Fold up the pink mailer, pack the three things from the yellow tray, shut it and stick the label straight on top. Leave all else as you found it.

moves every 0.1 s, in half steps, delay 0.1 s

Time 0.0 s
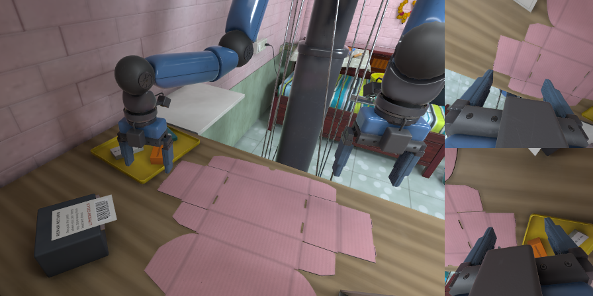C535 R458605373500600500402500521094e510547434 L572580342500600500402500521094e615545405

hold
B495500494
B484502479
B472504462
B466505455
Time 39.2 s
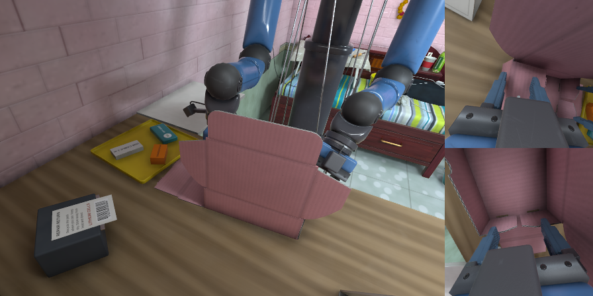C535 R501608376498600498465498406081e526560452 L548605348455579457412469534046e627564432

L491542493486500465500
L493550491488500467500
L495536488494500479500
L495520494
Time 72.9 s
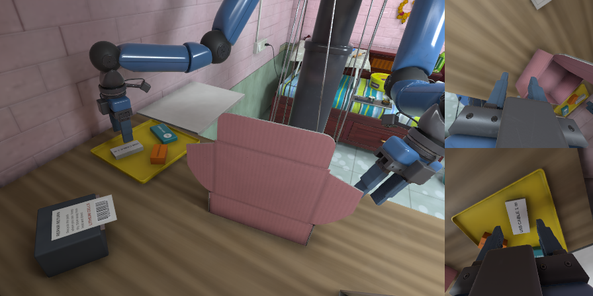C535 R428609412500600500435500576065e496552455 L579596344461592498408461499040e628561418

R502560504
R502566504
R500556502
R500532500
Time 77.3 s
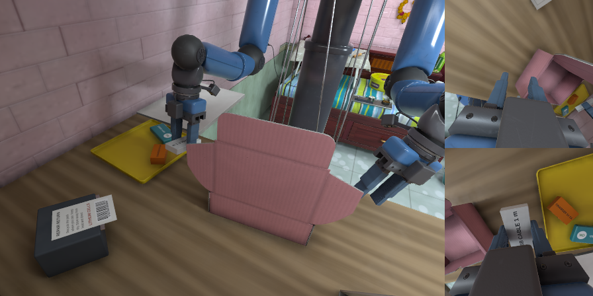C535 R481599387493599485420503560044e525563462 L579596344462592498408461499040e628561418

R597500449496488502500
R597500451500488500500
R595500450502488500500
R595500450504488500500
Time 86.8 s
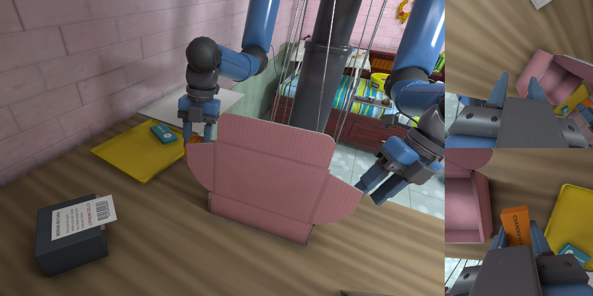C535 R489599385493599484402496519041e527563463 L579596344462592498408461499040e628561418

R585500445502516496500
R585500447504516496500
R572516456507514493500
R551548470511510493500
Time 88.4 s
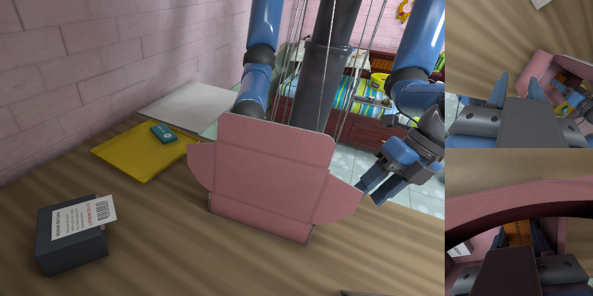C535 R515624368500600500407500536041e530559447 L579596344461592498408461499040e628561418

hold
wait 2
R500500500500500500507
hold
hold
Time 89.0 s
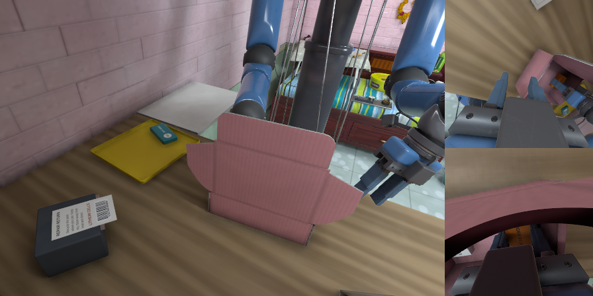C535 R515624368500600500407500536041e530558446 L579596344461592498408461499040e628561418

hold
hold
hold
R500464502496500500500
R500426504492500503500
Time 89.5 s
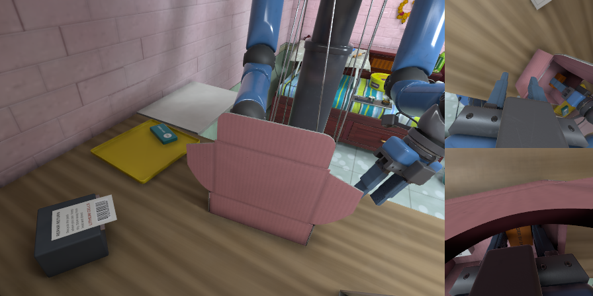C535 R515623368500600500407500536048e530558446 L579596344461592498408461499040e628561418

R501408506492500503500
R495406509492498505500
R468428522491488507500
R440458537489478507500
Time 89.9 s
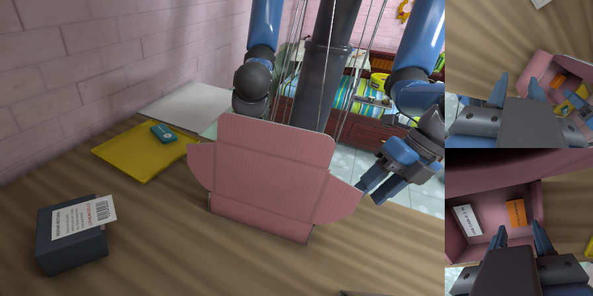C535 R514603369497600492406499534048e530560450 L579596344461592498408461499040e628561418

R421484549489474507500
R415498553491472509500
R420502559495468507500
R427504566498468504500
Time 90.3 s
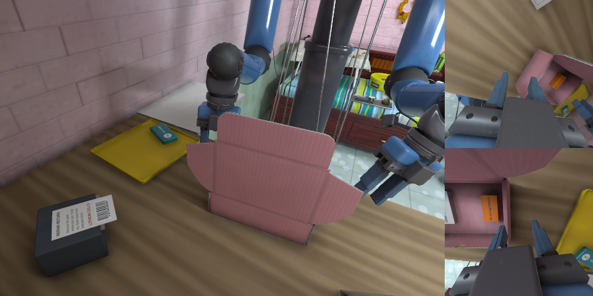C535 R497600380494598484401496514048e529563460 L579596344461592498408461499040e628561418

R433504573504468504500
R438504579508468503500
R440506583508470501500
R443506585510470501500
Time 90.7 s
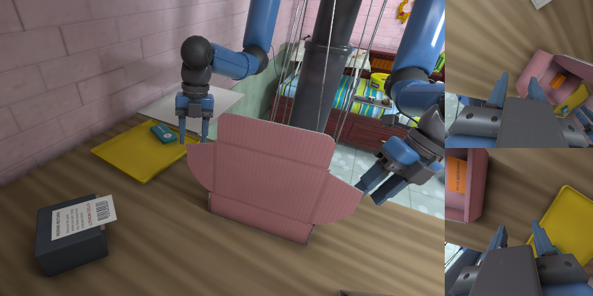C535 R482601397496599485401494489048e528564468 L579596344461592498408461499040e628561418

R442504583510468501500
R442504583510468501500
R443506585510468501500
R443506585510468501500
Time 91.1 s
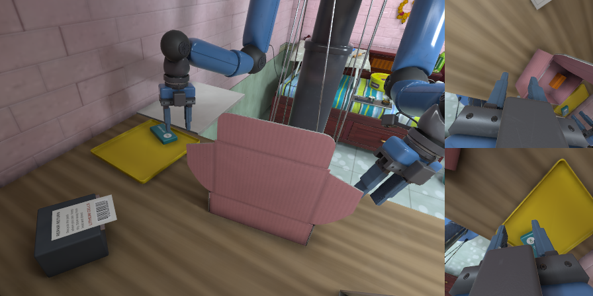C535 R469602415499600491406496465048e527564472 L579596344461592498408461499040e628561418

R440504583510468501500
R442508581510470501500
R454526563510476501500
R470540541506484501500
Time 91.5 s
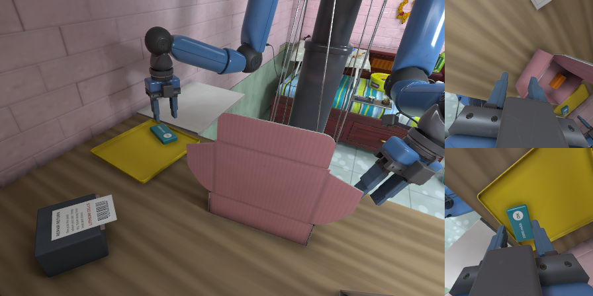C535 R456604433500600498417499444048e524564473 L579596344461592498408461499040e628561418

R486528522504492502500
R497510506
hold
hold
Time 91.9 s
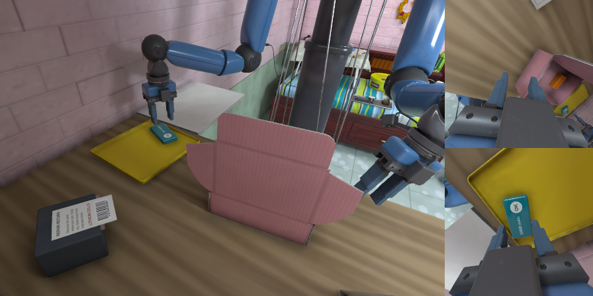C535 R453609437500600500420500440048e523564474 L579596344461592498408461499040e628561418

R500498500500500500516
hold
hold
R500500500
hold
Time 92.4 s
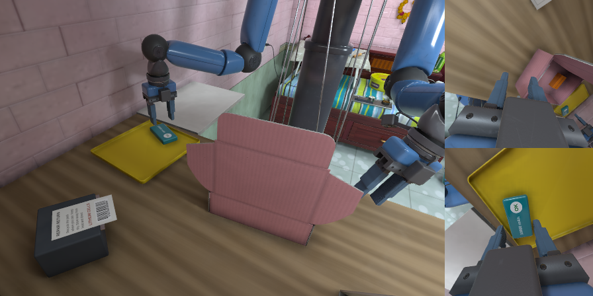C535 R453609437500600500420500440061e523564474 L579596344461592498408461499040e628561418

hold
R500504500
R504530496
R507556493500498500500
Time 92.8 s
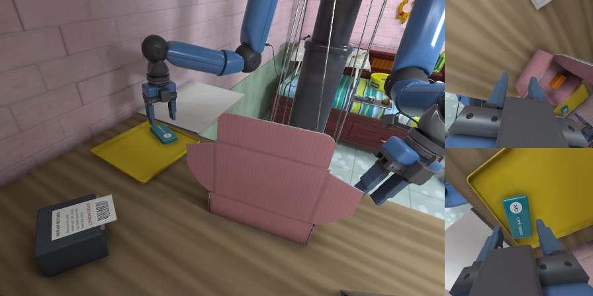C535 R453610437500600500420500440064e523564474 L579596344461592498408461499040e628561418

R508564495
R504556498
R500532500
R500510500
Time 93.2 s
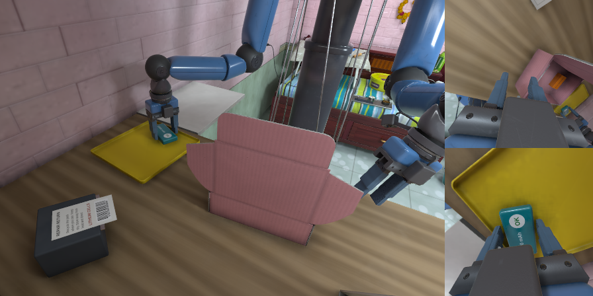C535 R455623436500600500421500439064e525564474 L579596344461592498408461499040e628561418

hold
hold
R500498502500500500497
R500498502500500500497
R500500500
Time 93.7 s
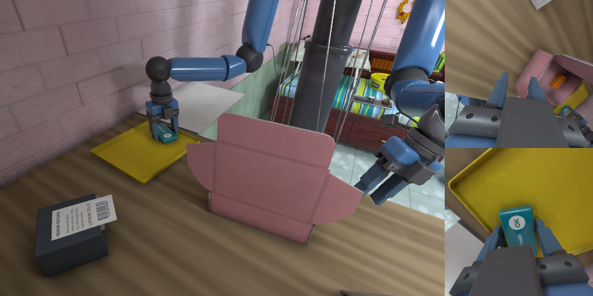C535 R455624436500600500421500439064e525564474 L579596344461592498408461499040e628561418

R500500500500500500497
hold
R500498500500500500497
R500500500
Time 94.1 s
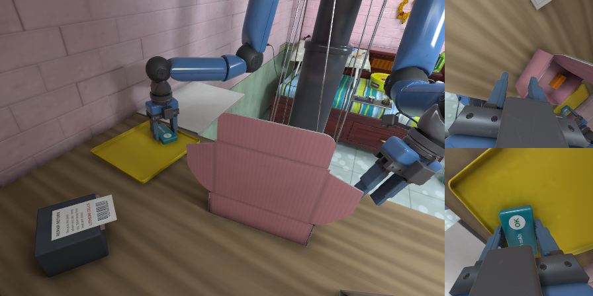C535 R455624436500600500421500439058e525564474 L579596344461592498408461499040e628561418

R500500500500500500497
hold
R500500500500500500497
R500494500500500500497
R500462500500500500497
R500428500500500500497
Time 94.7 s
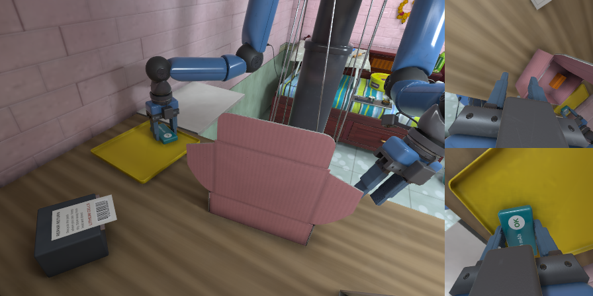C535 R455623436500600500421500439056e525564474 L579596344461592498408461499040e628561418

R503406494498502500497
R512404483498506500497
R530426459496514500497
R545454433494522501497
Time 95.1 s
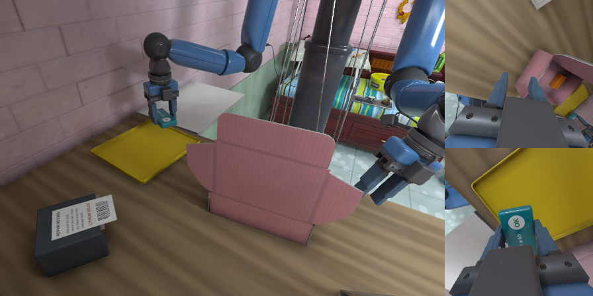C535 R456605434500600499419499441056e524564474 L579596344461592498408461499040e628561418

R556480420492526499497
R559494415490528499497
R559500413490528501497
R559500413490528501497
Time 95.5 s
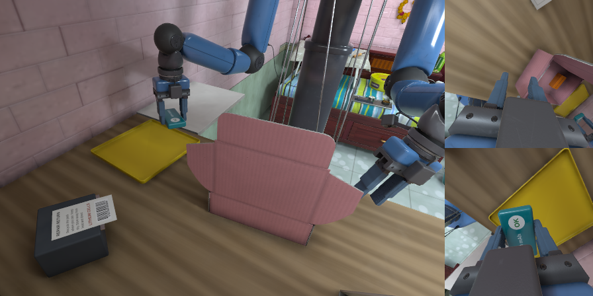C535 R467599418499600494410496457056e526564472 L579596344462592498408462499040e628561418

R559498413488528499497
R559498413488530499497
R561500413490530501497
R561500415490528501497
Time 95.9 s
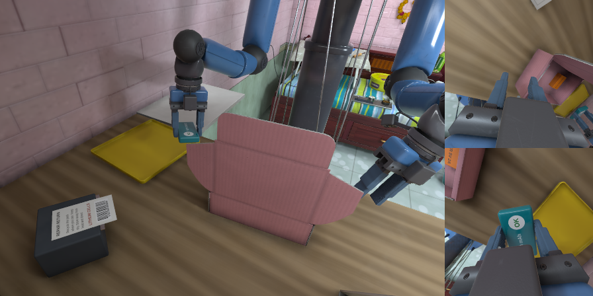C535 R481599399496599486403493478056e527564469 L579596344462592498408462499040e628561418

R566498419492528499497
R570498424494528497500
R575498430498528496497
R582500437499526494500
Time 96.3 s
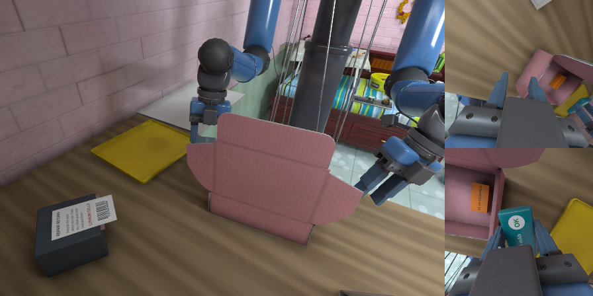C535 R495599381493598482400493500056e528563463 L579596344462592498408462499040e628561418

R584500441501526494497
R586498443501526494500
R586498443501526494500
R581504447503524494500
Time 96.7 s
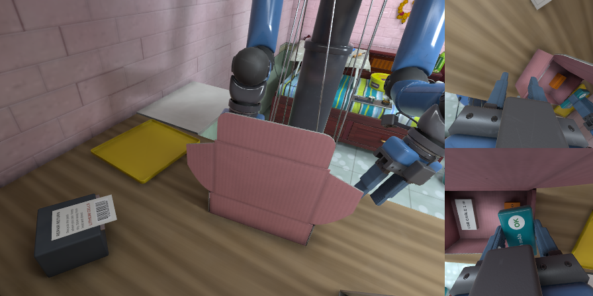C535 R514599367493599485402496521056e531561453 L579596344462592498408462499040e628561418

R564530459507518493500
R543558471511512493500
R521582486515506492500
R506590497515502492500
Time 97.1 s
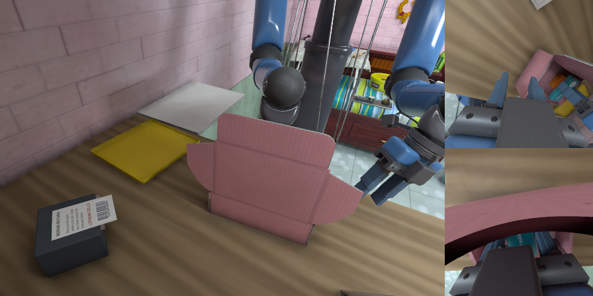C535 R529606358496600492406499535056e534557442 L580596344461592498408461499040e628561418

R498576502509500493500
R498552502504500498500
R498524502502500500500
R500504502
